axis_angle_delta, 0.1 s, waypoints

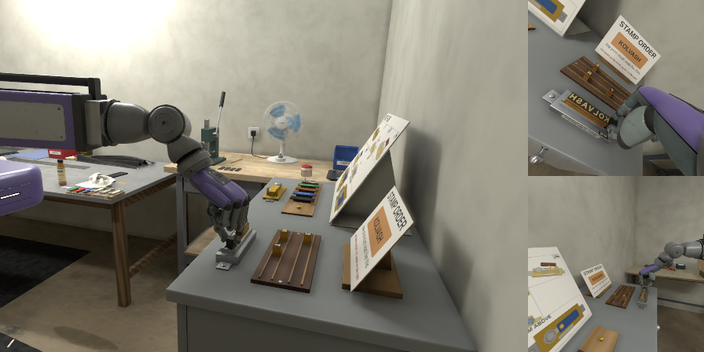R 636 177 998, 1 0 -100, 100 1 1, 0, tips 15 39 121, 16 64 122, 7 32 70, -8 29 64, -17 31 56. Base. Camera 870 -349 1260, -30 92 -24, 95 32 4

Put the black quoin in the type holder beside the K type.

position: 0.0 0.0 1.0; thumb: 0.2 0.9 -0.4; index: 0.1 -0.8 -0.2; middle: 0.0 0.0 0.0; ring: -0.1 0.0 -0.1; little: 0.0 0.0 0.1
base: -0.1 0.0 0.0
